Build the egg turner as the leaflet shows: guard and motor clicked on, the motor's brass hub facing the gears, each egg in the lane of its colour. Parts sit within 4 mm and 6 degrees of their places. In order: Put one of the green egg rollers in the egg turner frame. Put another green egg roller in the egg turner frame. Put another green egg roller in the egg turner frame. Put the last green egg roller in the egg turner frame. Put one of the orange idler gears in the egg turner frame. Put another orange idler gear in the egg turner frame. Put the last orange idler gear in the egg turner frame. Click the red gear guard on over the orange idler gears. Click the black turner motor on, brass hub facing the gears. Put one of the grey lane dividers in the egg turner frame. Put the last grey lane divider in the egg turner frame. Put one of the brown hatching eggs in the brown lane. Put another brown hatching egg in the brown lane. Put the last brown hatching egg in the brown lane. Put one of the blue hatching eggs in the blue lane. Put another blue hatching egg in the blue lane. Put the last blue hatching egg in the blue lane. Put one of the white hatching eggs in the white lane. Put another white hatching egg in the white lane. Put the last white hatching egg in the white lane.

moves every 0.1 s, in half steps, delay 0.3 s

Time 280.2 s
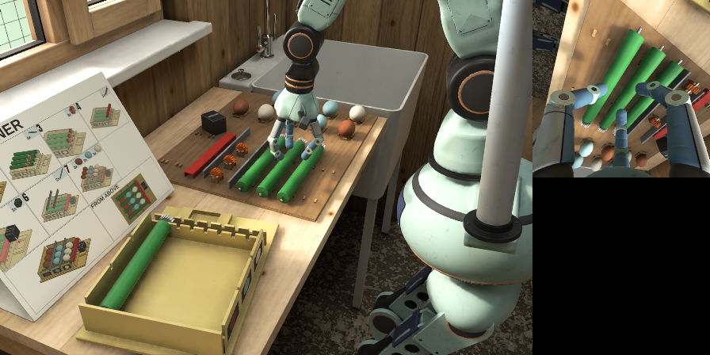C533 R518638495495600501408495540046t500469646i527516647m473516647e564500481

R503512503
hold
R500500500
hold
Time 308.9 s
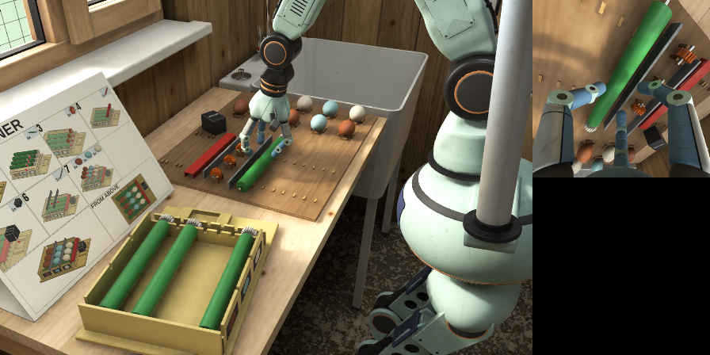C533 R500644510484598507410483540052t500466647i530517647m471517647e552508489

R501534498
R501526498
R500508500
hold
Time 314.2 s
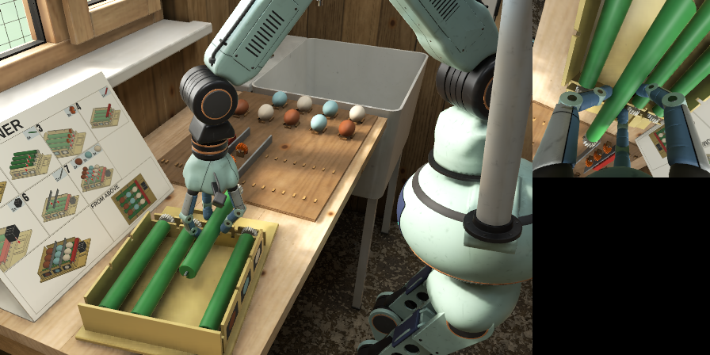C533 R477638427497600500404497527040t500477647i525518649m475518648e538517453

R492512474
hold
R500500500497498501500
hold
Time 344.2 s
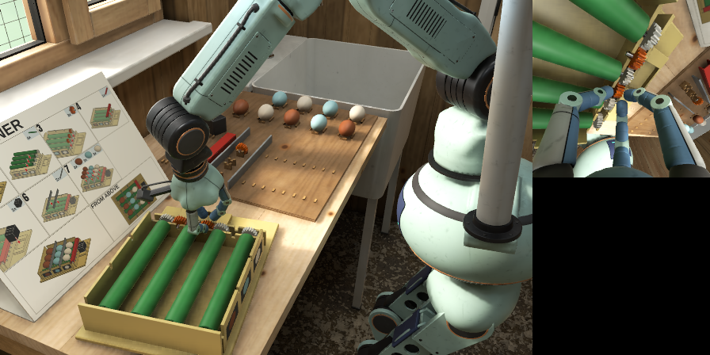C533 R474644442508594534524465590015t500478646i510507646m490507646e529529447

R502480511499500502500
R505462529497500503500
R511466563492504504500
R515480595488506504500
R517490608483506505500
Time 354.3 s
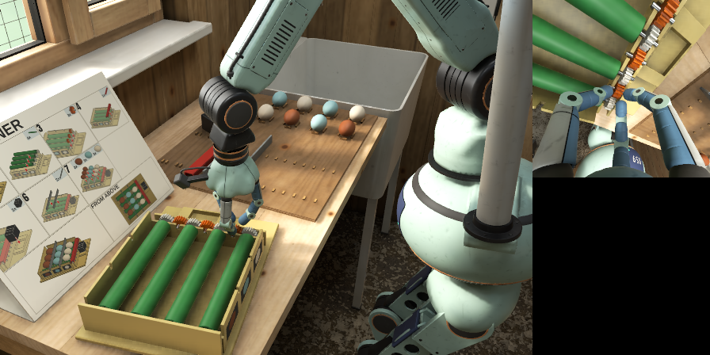C533 R487644439501599510525490596016t500477647i511506647m489506646e540516455

hold
R497486514498494499500t500501500i512507500m489507500
R491476531498486499500t500499500i514508500m487508500
R488482553498474499500
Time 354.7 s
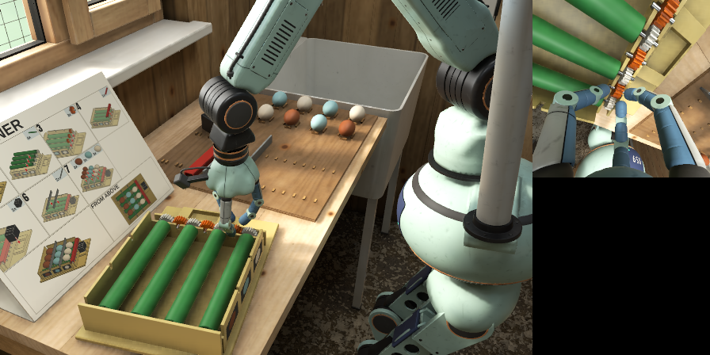C533 R487644439501599510525490596020t500472646i511507647m488507646e540516455

R483494571497466497500
R478498579497462497500i502501500
R478500581496462499500
R479500584496462499500
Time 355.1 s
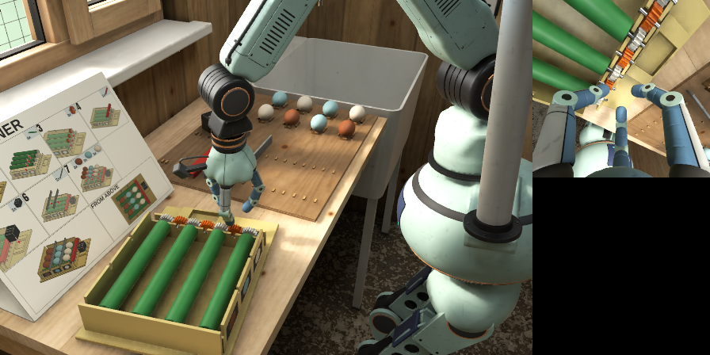C533 R486640446501600509515491599038t500472646i523514647m477513646e541514459

R480500580496462499500
R480500580497460497500
R480500580499460497500
R478500581498462499500
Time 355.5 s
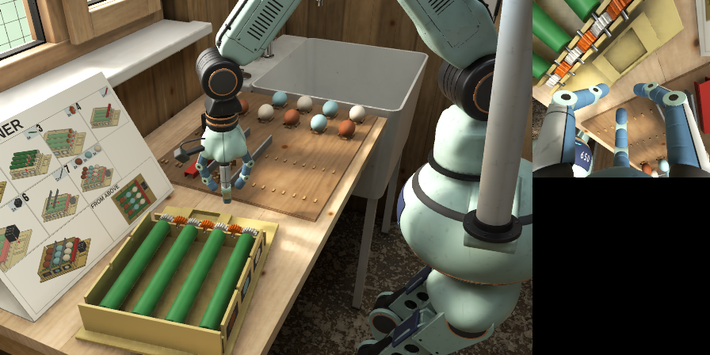C533 R481640463500600506486494599042t500471646i525515647m475514646e540514468

R478502579496462499500
R480502580496462499500
R478500581496460499500
R480500580497462497500
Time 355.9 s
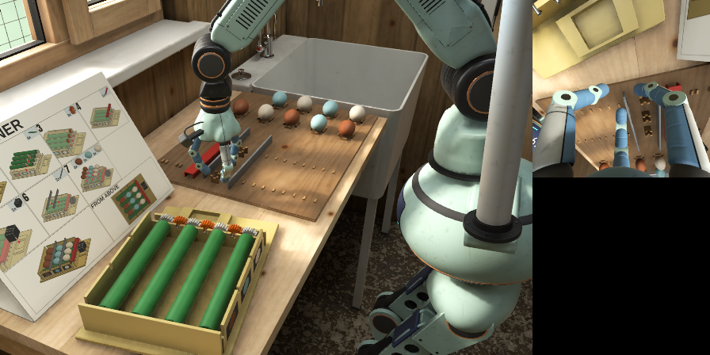C533 R477640481501600503458497591042t500471646i525515647m475514646e538516476

R478500579496462499500
R478504579498460499500
R480506580498460499500
R481512576496464499500
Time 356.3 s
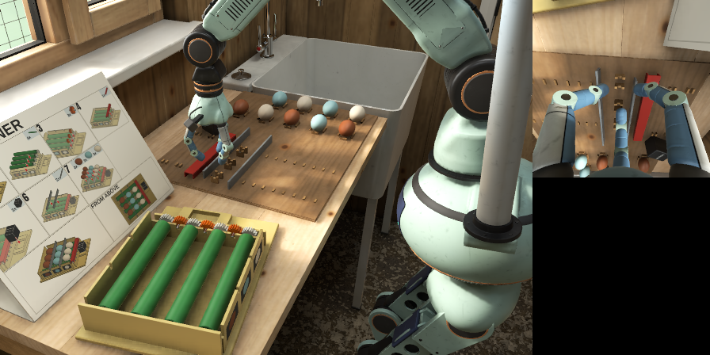C533 R472640498502600500434501575042t500471646i525515647m475514646e535520485

R482520570496468499500
R485530554498474499500
R490532535500482500500
R494522517
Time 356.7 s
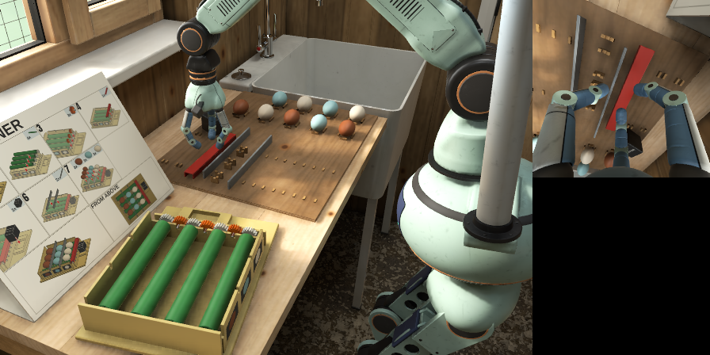C533 R467642517504600498414504551042t500471646i525515647m475514646e531529496

R498510506502498501500
hold
hold
hold
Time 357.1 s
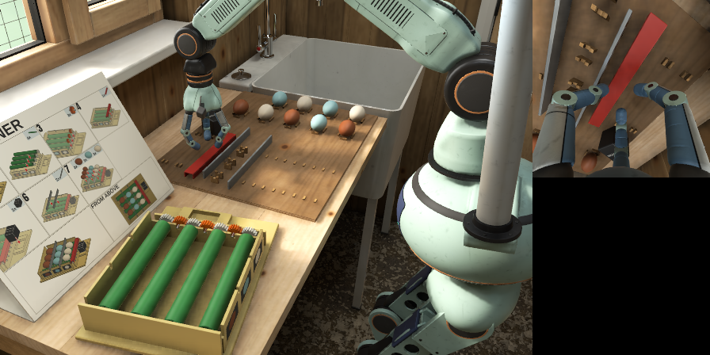C533 R466647524504600497409505541042t500471646i525515647m475514646e528534498

R503508499
R505516498
R505520498
R501518498500498500500
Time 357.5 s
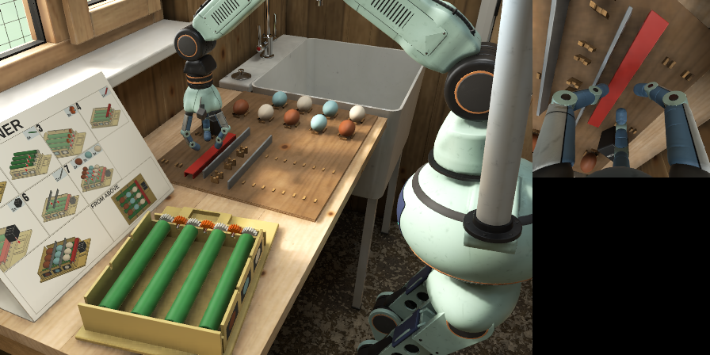C533 R466648524504600498409505541042t500471646i525515647m475514646e528534498

R497516501
R495514502
hold
hold
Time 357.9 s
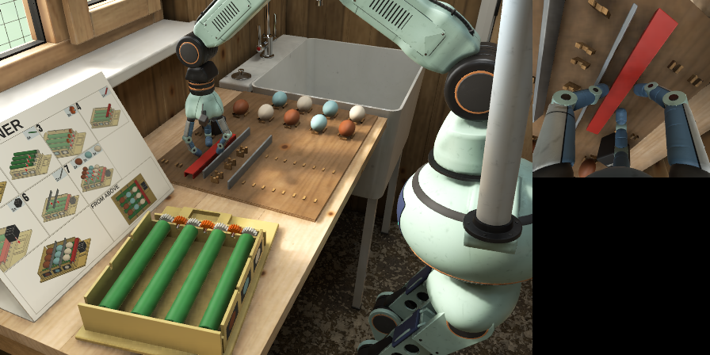C533 R466652524504600498409505540042t500471646i525515647m475514646e527536499

R500500500
hold
Rt500505500i495497500m504497500
Rt500511500i490494500m510494500
Rt500511500i490494500
Rt500505498i494496497m506496498
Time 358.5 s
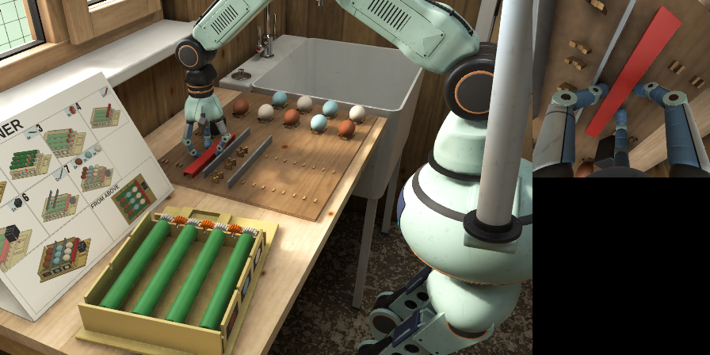C533 R466654524504600498409505540042t500471646i525515647m475514646e526537499

Rt500517491i481487487m519487488
Rt500528483i469479475m530480476
Rt500531481i468479474m531480474
Ri477480480m523480479
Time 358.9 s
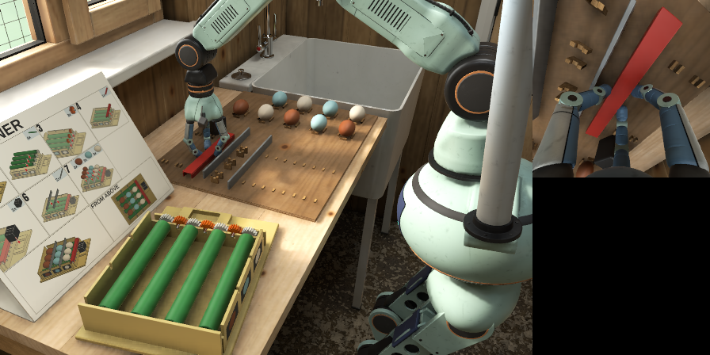C533 R466653524504600498409505540032t500475648i520513648m480513648e527537499

Rt500531481i484480484m517481484
Rt500530483i482480483m519481483
Rm519481482
hold
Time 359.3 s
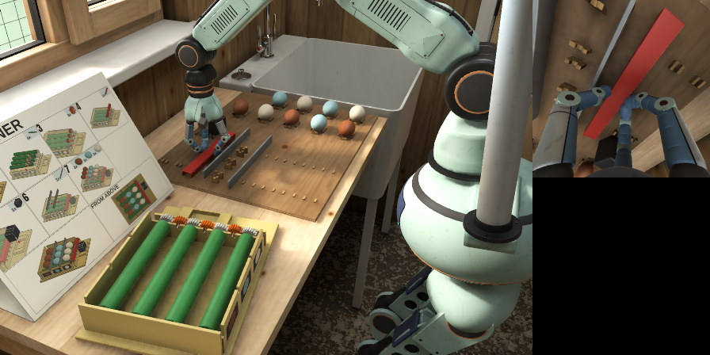C533 R466654524504600498409505540017t500476646i504512640m494512640e526537499

Ri482480482
hold
hold
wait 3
R500498500
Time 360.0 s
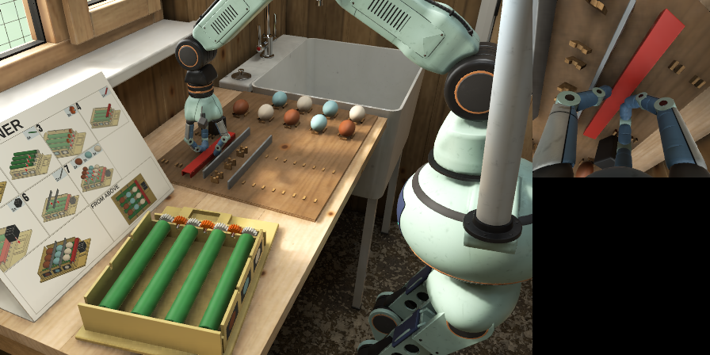C533 R466654524504600498409505540017t500476646i504512640m494512641e526537499

R500490500
R500482500
R500474500
R500472500
R500480500
hold
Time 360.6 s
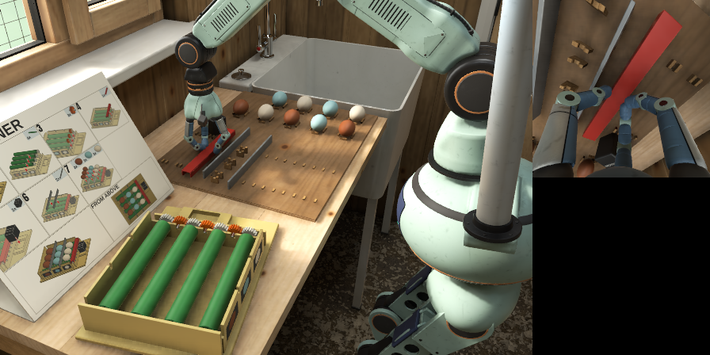C533 R466651524504600498409505540017t500476646i504512640m494512641e527536499

hold
hold
R503488480500512500500
R505478457500522500500
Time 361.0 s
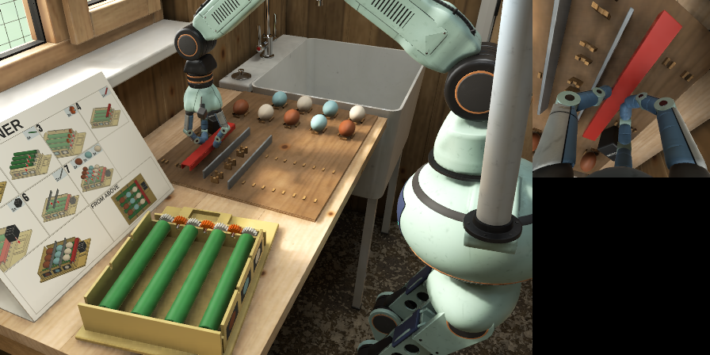C533 R466648524504600498409505540017t500476646i504512640m494512641e528534498

R505478438500528500500
R508484431499532502500
R508486429499536502500
R508488424499536502500
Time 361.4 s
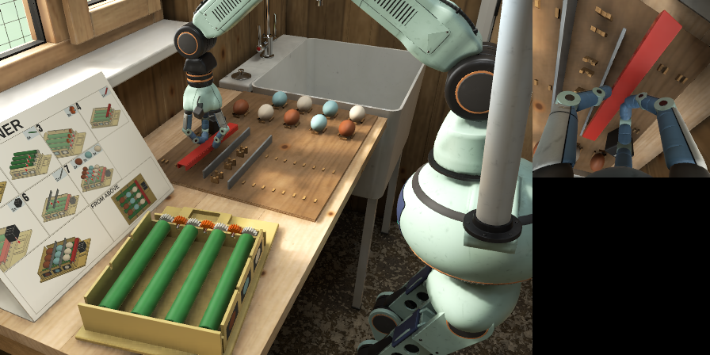C533 R466645518504600498414505550017t500476646i504512640m494512641e530531496

R508492424499536502500
R507492426499536502500
R506490428499536502500
R507490426499536502500
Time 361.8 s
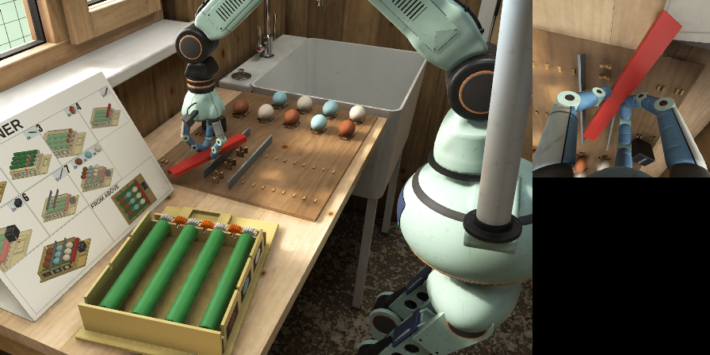C533 R468642502501600497430503571017t500476646i504512640m494512641e532525488

R509492427497536501500
R508492424497536501500
R507492426500536500500
R507492426500536500500
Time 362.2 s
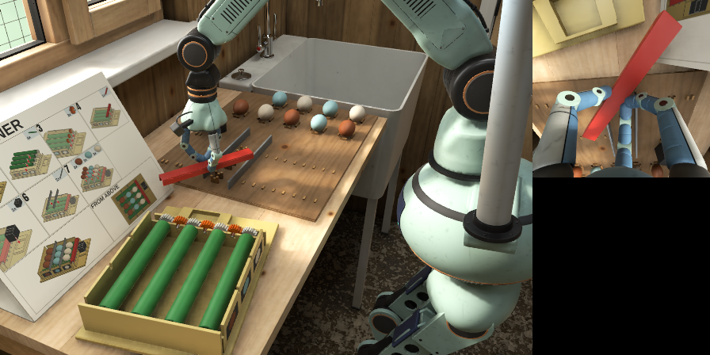C533 R469640486499600497451502587017t500476646i504512640m494512641e535520481

R507492426499536502500
R509492427499536502500
R507492426499536502500
R507494426499536502500
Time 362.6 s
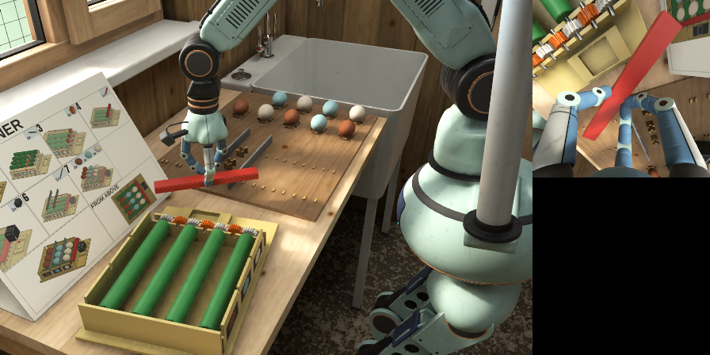C533 R471638469497600497476502597017t500476646i504512640m494512641e537517473

R508498429499534502500
R508502437499530502500
R505510449497526501500
R503514463498518499500
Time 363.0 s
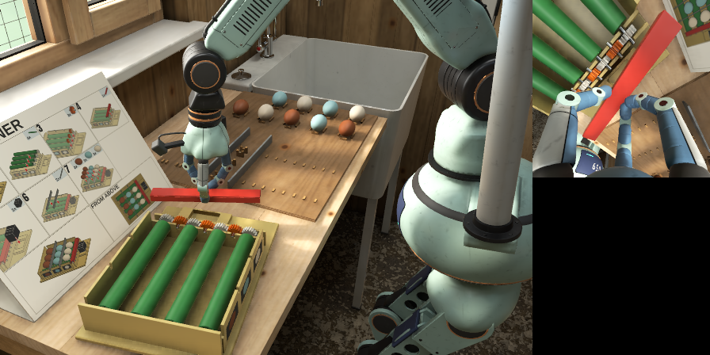C533 R473637453495600498503502600017t500476646i504512640m494512641e539515466

R501510479500510500500
hold
R500502500
hold
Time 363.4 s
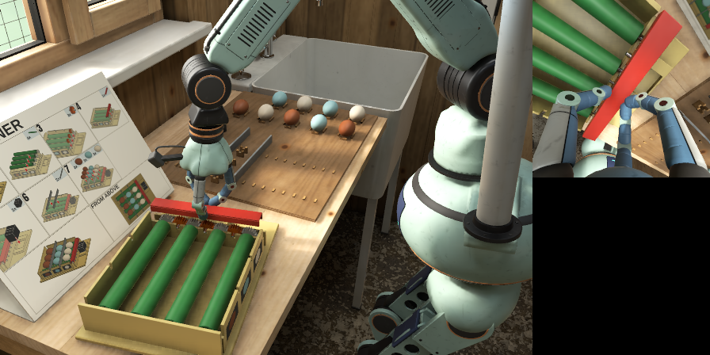C533 R474639443494600499520502598017t500476646i504512640m494512641e538516461

R500500500
hold
R500500500
R500508500
R502516501
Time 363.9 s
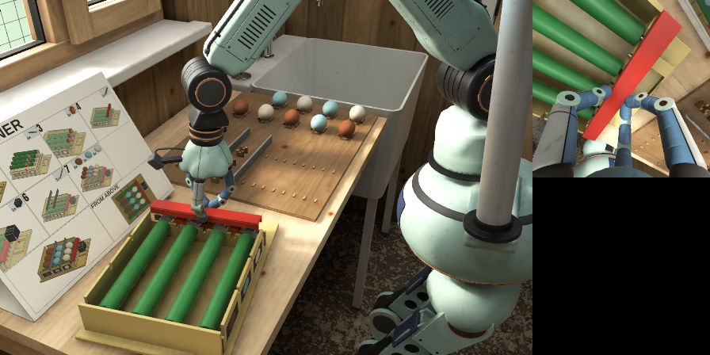C533 R474639443494600499520502598017t500476646i504512640m494512641e538517460

R502516501
R500514500
R500512500501500503500
R500512500
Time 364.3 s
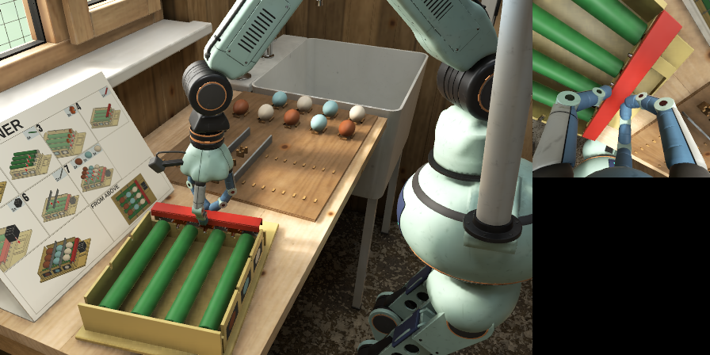C533 R474642443494600499520502598017t500476646i504512640m494512641e537517460

R500506500500500500500
R500502500
hold
hold
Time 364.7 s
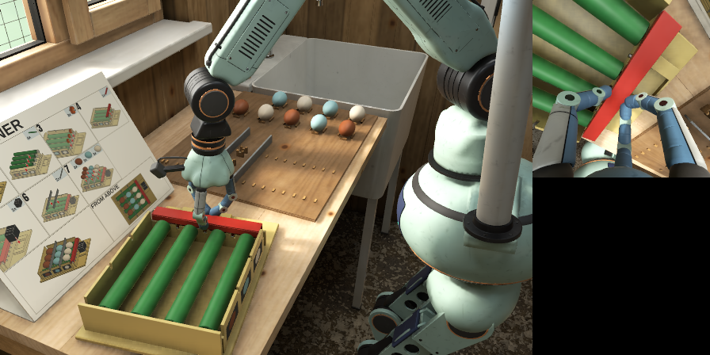C533 R474644443493600499520502598017t500476646i504512640m494512641e536518460

R500506500
R500512500
R500518500
R500522500
R500528500i483480483
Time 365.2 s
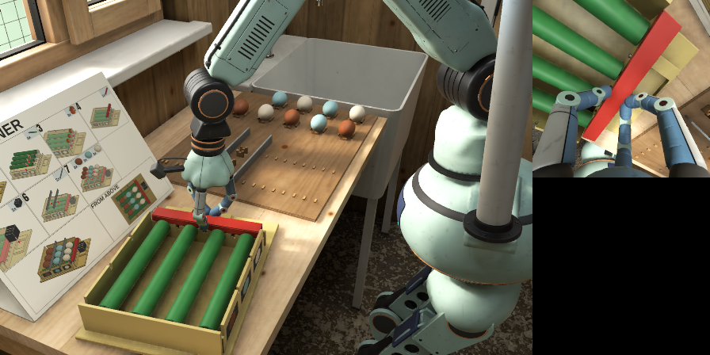C533 R474644443493600499520502598017t500476646i504512640m494512641e536519460

R500532500
hold
hold
R499520502
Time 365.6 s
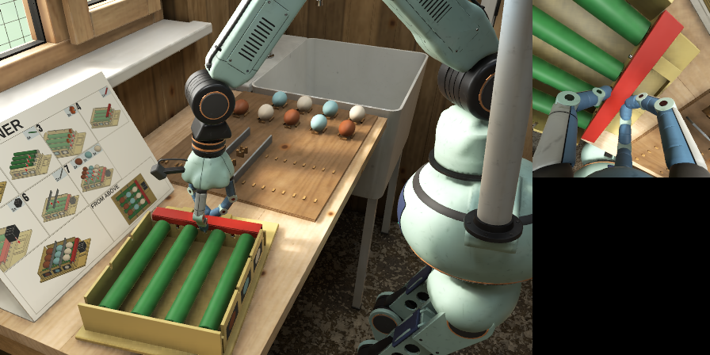C533 R474645443493600499520503598017t500477645i504512640m494512640e535519459

R500510500
R500502500
R499496502
R499496502
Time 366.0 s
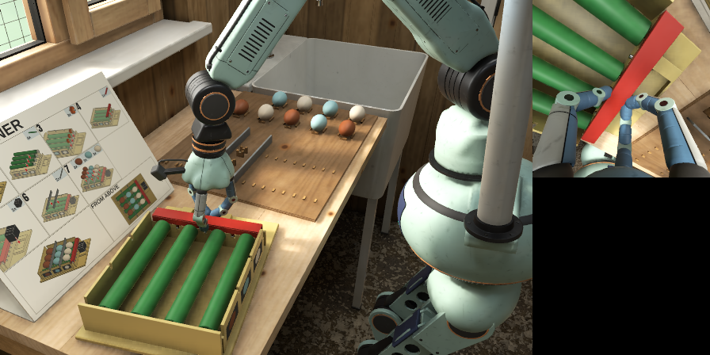C533 R474645443493600499520503598017t500477645i504513640m494512640e535519460

R500496500
hold
hold
R500496500
hold
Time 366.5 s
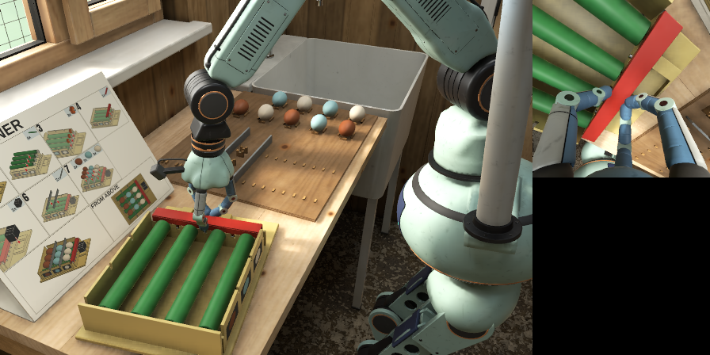C533 R474645443493600499520502598017t500477645i504512640m493512641e536519460

hold
Rt500509497i501491502m500491501
Rt500488503i519501506m481502505
Rt500484504i521500506m480502506
R500500500t500483503i523496505m477498505
Rt500499500i524496503m478501503
Rt500508498i523495501m486507500
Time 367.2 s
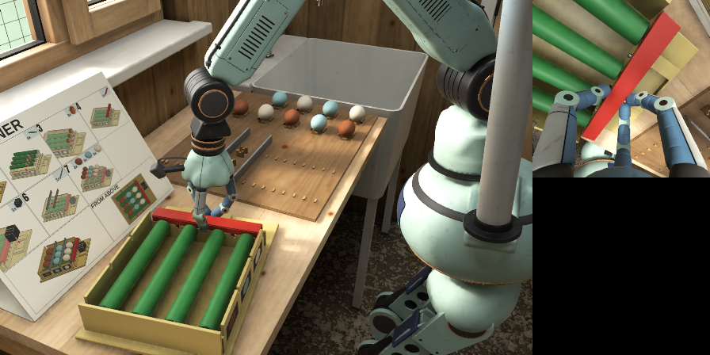C533 R474644443493600499520502598028t500471647i511513644m485512645e536519460

Rt500510498i519498499m492511498
Rt500506499i514502498m492512498
Rt500503499i508509497m495507499
Ri503515497m498503500
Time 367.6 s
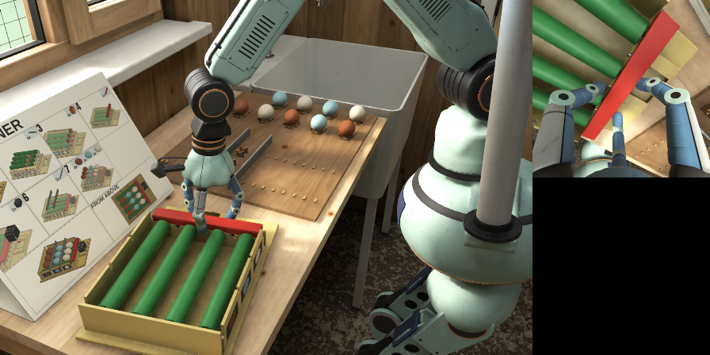C533 R474644443493600499520502598059t500467648i536513648m462516648e536519460

Ri501517497
Ri499506500m501499500
R500496500i499498502
R499478497i498495502
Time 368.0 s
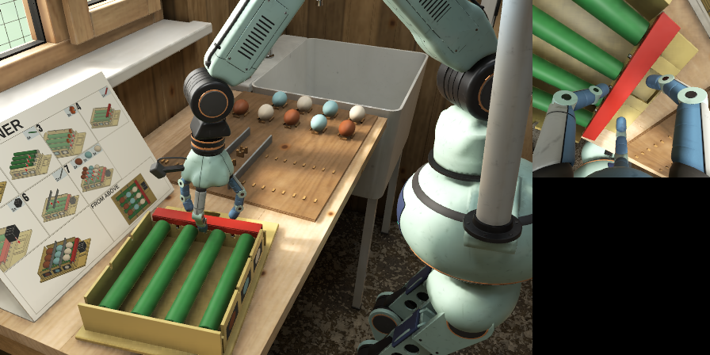C533 R474644443493600499520502598070t500471646i544525645m457525647e536519460

R497460501500502500500
R496468535500506500500
R494486572501512498500i500499500
R492496595499516497500
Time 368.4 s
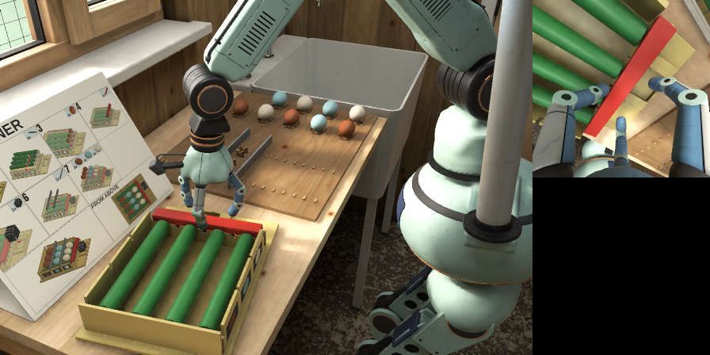C533 R474641443493600499520502598069t500471646i543526646m458524647e537518460

R491498603501518498500
R493498604501518498500
R493498604501516498500
R493498604501516498500
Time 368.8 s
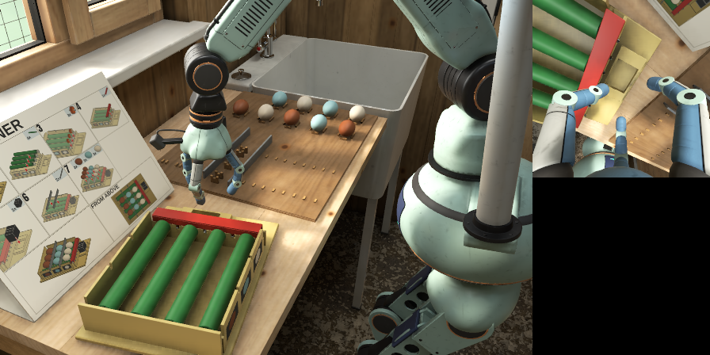C533 R472638459494600499529502596068t500471646i543525646m458524647e539515466

R493500604501518498500
R492498601501516498500
R491498603501516498500
R491498603500518500500
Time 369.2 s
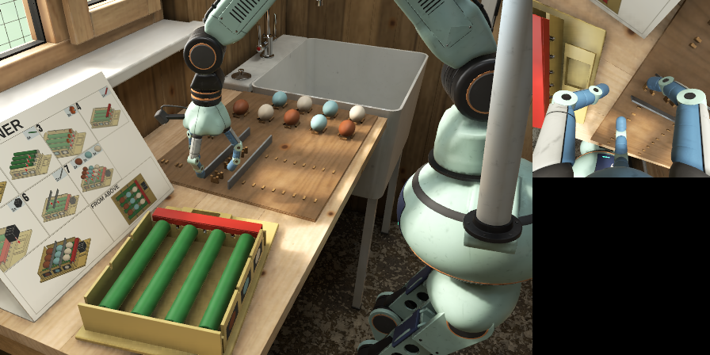C533 R471637481496600500542502591068t500471646i543525646m458524647e538516476

R494498602502518501500
R494498602503516499500
R492498601501516498500
R492500601501516498500
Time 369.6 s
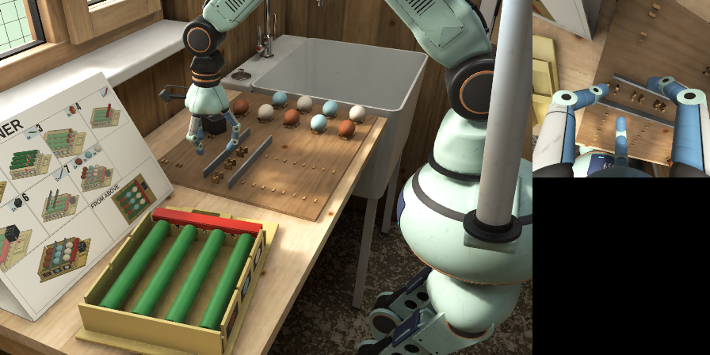C533 R469637504497600500553502585068t500471646i543525646m458524647e537519486

R492500601501518498500
R491500603501518498500
R492500601501516498500
R493504597501516498500
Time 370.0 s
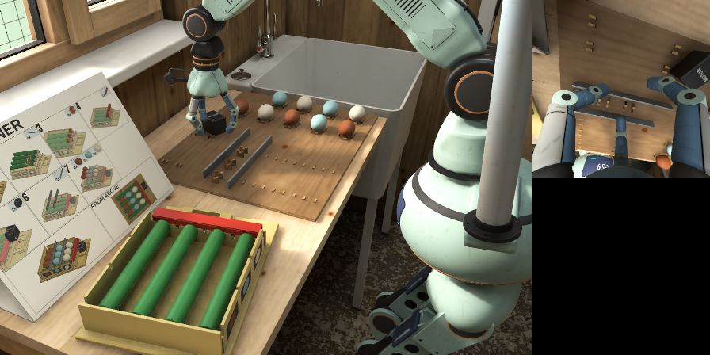C533 R467636526498600500563501578068t500471646i543525646m458524647e535524496

R494508589502514501500
R495514568502510501500
R496518547500508500500
R498514525
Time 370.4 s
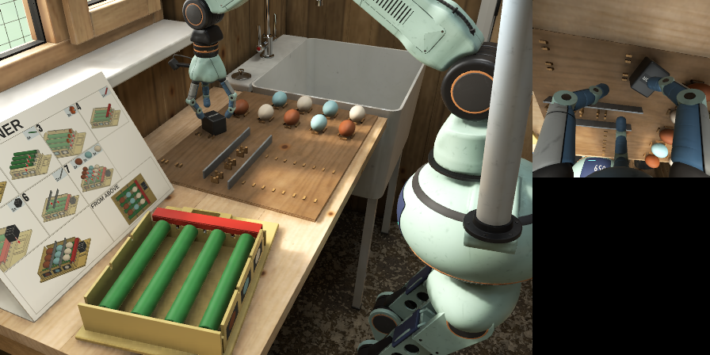C533 R466637548500600500573500569068t500471646i543525646m458524647e533533506

R499506510502502501500
hold
hold
hold
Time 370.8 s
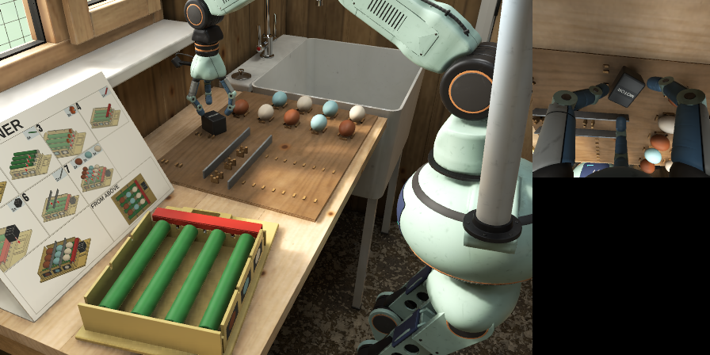C533 R465640557500600500576500565068t500471646i543525646m458524647e531541513

hold
R501516498
R501532498
R498534499
R500526500
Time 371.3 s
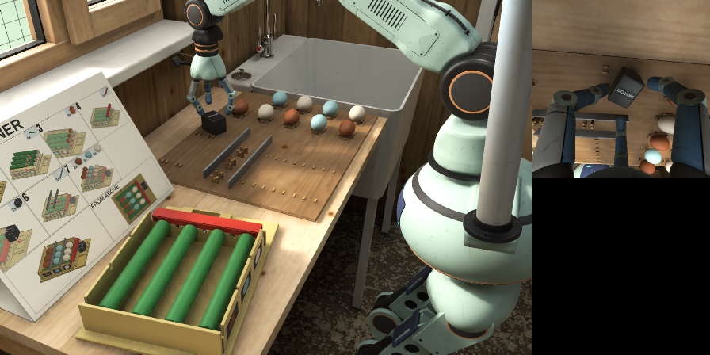C533 R465640557499600501576500565068t500471646i543525646m458524647e531540512

R500514500
hold
hold
Rt500505500i495497500m505497500
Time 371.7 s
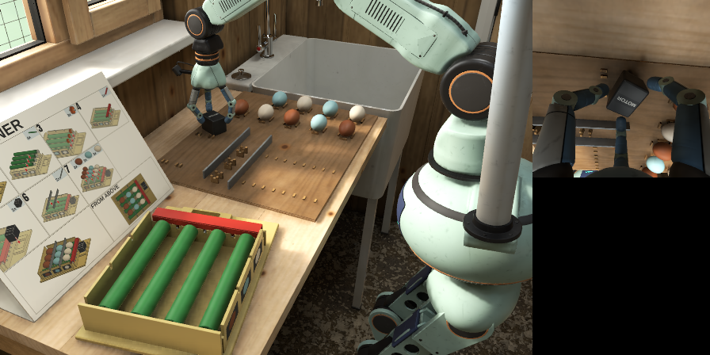C533 R465646556500600501576500565068t500471646i543525646m458524647e530543513

Rt500512500i490494500m510494500
Rt500512500i490494500m511494500
Rt500511500i490494500m511494500
Rt500504497i492496498m508496498
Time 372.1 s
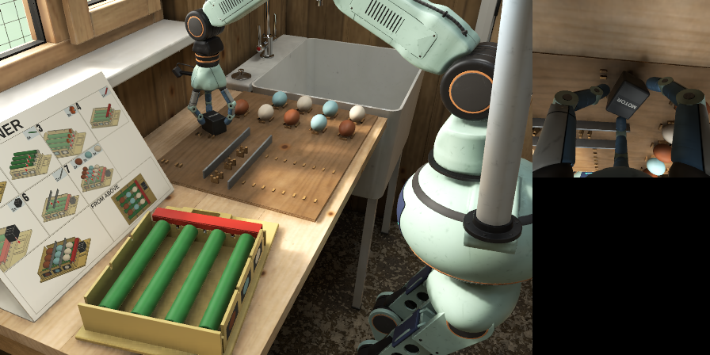C533 R465647556499600501576500565058t500477647i538522646m462522647e530544513

Rt500515490i476486491m524486490
Rt500526482i462479481m537478480
Rt500528482i460478479m540478478
Rt500526484
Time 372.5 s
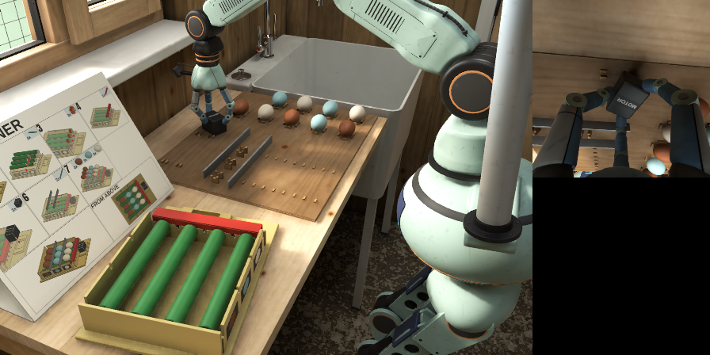C533 R465647556499600501576500565051t500481647i536520647m465520647e530544513

hold
Rm539479479
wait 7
R500498500t500525485i460480480m540480479
R500490500
R500480500
R500470500
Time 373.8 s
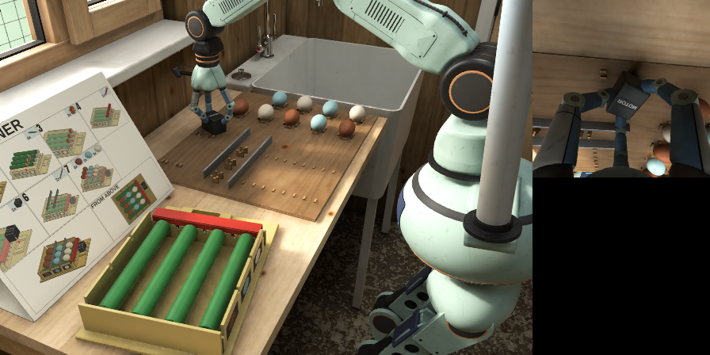C533 R465647556499600501576500565048t500483645i535519646m466519646e530544513

R500466500
R500478500
hold
hold
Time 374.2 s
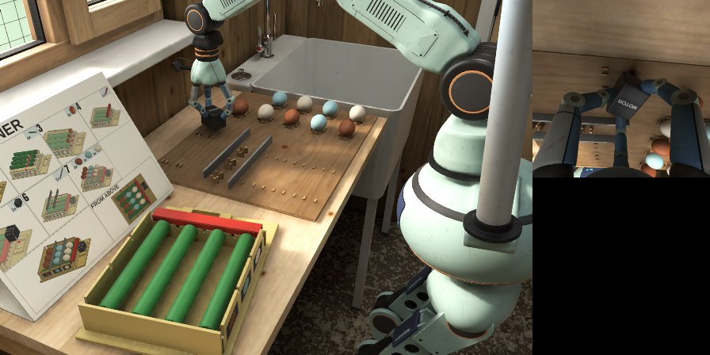C533 R465642556499600501576500565048t500483645i535520646m466519646e531542513

R501498490501488498500
R502498477501476498500
R502498469500468500500
R501498466500464500500
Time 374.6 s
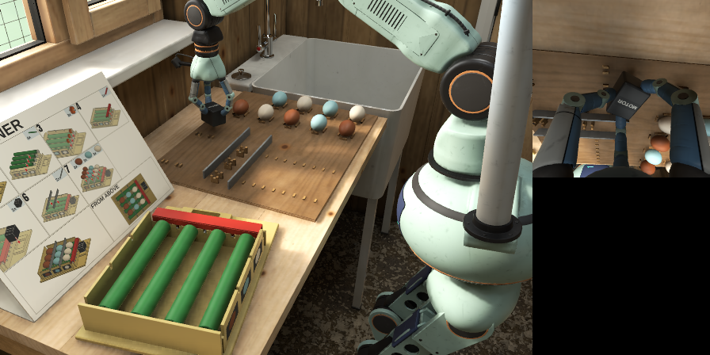C533 R465640556500600501575500566048t500483645i535520646m466519646e531540512

R502498465499462497500t500524486i459480479m541481478
R502498465499462497500
R502498465501462498500
R502496465501462498500
